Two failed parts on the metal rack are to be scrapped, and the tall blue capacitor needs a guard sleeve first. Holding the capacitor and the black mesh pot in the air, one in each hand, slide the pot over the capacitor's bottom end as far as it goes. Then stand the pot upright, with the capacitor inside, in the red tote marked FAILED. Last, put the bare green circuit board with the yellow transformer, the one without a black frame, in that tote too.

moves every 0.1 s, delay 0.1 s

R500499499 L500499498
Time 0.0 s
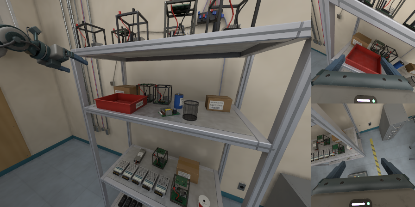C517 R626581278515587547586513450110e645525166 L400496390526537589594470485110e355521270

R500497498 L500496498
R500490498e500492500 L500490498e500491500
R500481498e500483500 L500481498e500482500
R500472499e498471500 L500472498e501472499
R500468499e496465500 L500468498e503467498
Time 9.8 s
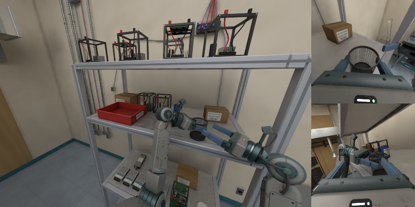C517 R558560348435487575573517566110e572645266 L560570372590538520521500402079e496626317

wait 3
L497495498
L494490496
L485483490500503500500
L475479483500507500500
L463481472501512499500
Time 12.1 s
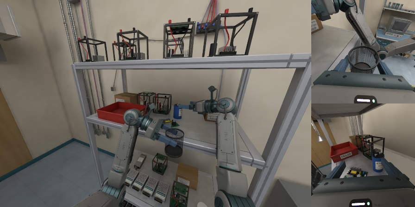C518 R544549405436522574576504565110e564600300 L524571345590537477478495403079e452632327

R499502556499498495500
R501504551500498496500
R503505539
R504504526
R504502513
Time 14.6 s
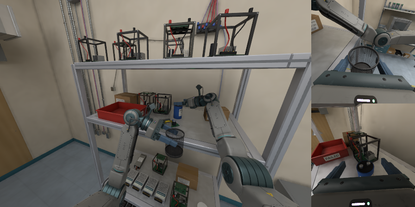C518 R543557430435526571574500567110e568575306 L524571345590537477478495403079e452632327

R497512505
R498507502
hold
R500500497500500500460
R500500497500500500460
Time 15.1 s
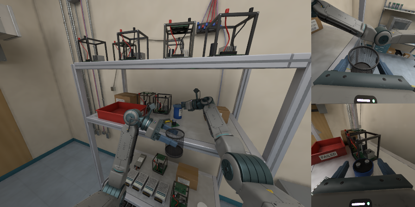C518 R541561433435526571574500567078e567572307 L524571345590537477477495403079e452632327

R500500497500500500460
R500500497500500500490
R500500497500500500490
R500500497500500500490
hold
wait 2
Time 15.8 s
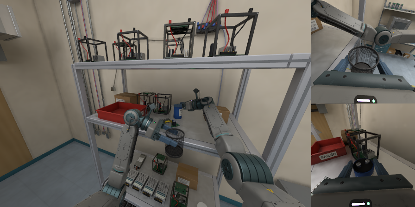C517 R541561433435526572574500567063e567572307 L524571345590537477477495403079e452633327

hold
R502495494
R503490490
R507480482500499500500
R510469473501498500500
R512464459501497500500
R511465447501496501500
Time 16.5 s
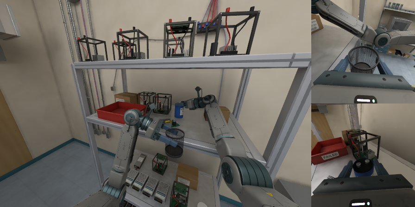C518 R544556427434527571573500568063e569578305 L524571344590537477477494403079e452632326

R507470438501496501500
R502477434501495501500
R499483432501494500500
R497487431501493500500
R496489429501493500500
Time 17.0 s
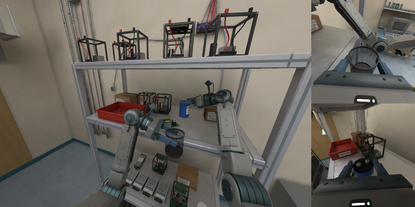C518 R546546403430526566569500573063e569595302 L524571345590537477477495403079e452632327

R496489428501494500500
R496490428501494500500
R496490429501494501500
R495488429501494501500
R494485431501493500500
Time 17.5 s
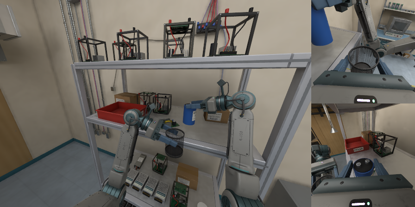C518 R544543374425526561563500578063e569607297 L524571345590537477477495403079e452632327

R489479435501491500500
R484474441500488500500 L501499498501500500500
R476475451499485501500 L505501496502500500500
R470480461498482501500 L510503494504500500500
R471489472497484501500 L520502490
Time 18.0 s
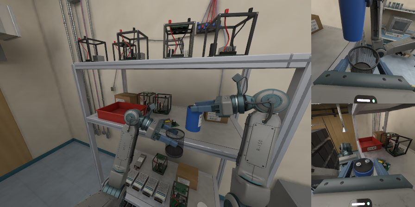C518 R539536351418526550552501585063e570606297 L524572345590538477477495403079e453633327

R477495481496488501500 L527500488
R487498489497493501500 L528495487499500500500
L523492488497500500500
R500498496 L514492491
hold
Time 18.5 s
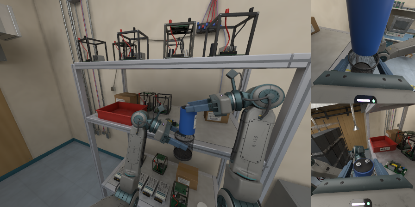C518 R531534344410527535538505592063e565604299 L534571341590538478477496403079e470634322

R499498497
hold
hold
hold
hold
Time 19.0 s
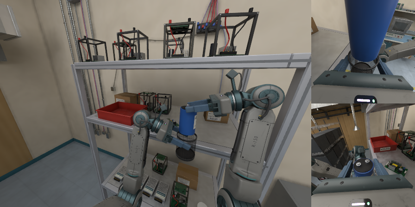C518 R531534343410527535538505592063e565604299 L535571340590537477477495403079e471634322

L500497498499500501500
L499494498
L498489498499500500500
L498484498499500500500
L499480499
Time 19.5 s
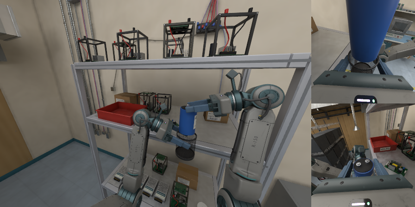C518 R531534343410527535538505592063e565604299 L535569340590538477477494403079e471631324

L500477499
L501474499
L501471499
L500468500
L500466500
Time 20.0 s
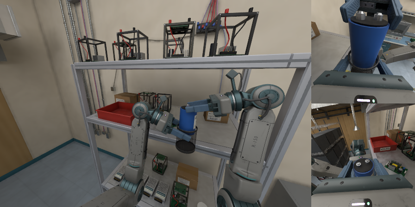C518 R531534343410527535538505592063e565604299 L535560341590538477477493403079e473625329

L500465500
L500467499
L500473499
L500480498
L500487498
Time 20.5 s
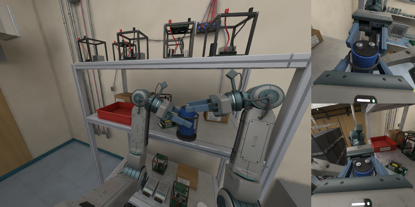C518 R531534343410527535538505592063e565604299 L535546342590538477477493403079e476612336

L500492498
L500495498
hold
L500497498
R500498498500500500519
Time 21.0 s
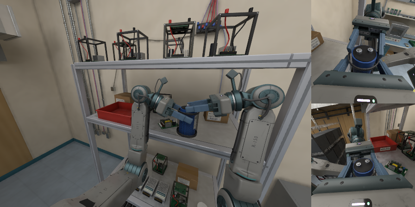C518 R531534343410527535538505592063e565604299 L535544342590538477477493403079e477611337

L500499498
L500501498
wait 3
R500499497
hold
hold
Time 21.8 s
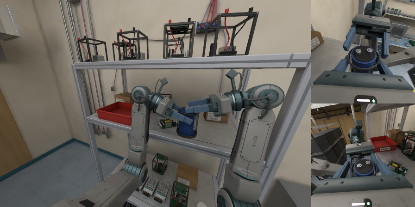C518 R531534343410527535538506592082e565604299 L535545342590538477477493403079e477611337

hold
hold
R499499498
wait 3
R505497495500500500508
R511496493 L499498499
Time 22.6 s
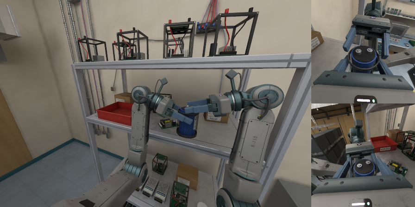C518 R530534344410527535538506592082e564604299 L535545342590538477477493403079e477611337

R522494489501503499500 L494498506502499499500
R531494485502506499500 L488498515503497499500
R539496482503511499500 L478498529505495499500
R544499481503514499500 L468497541505494499500
R549501484503515498500 L461497549503493499500
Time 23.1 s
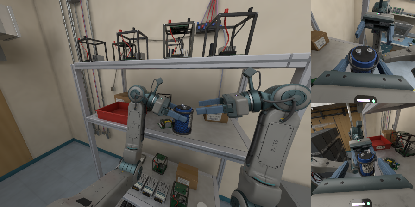C518 R544533338415527545547503588090e579605296 L528545351591538482482498402079e465610341

R551502487503514498500 L457497552502492499500
R546502492502510499500 L457498552501491499500
R537502494501507500500 L458498552500491500500
R523500496 L458498551500491500500
L457498552500491500500
